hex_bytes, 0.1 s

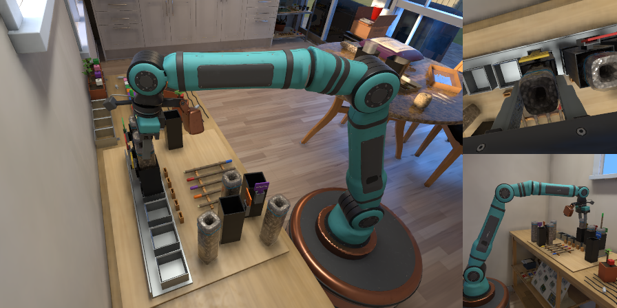R -203 501 554, -16 98 -7, -39 0 92, 42. Camera 1490, 5 67 74, 100 -8 0

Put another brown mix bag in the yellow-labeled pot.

7EA7FE85F800800800A42
